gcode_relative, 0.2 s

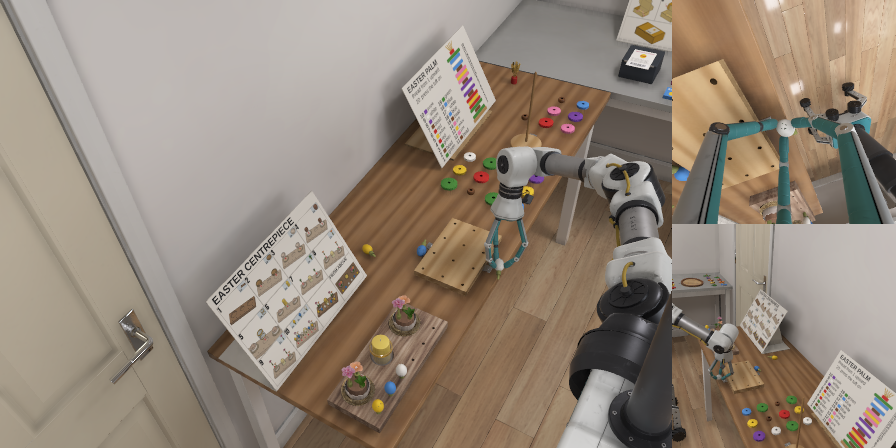R 406 -627 39, -7 32 -95, -64 71 28, 23, tips 0 -17 199, 16 9 199, -15 8 199. Base. Camera 21 509 1388, 45 -55 -70, -83 -55 -10

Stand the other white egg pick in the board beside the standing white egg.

G91 G1 X-13.0 Y-0.1 Z28.9 A0.0 B0.0 C0.0 S8.0
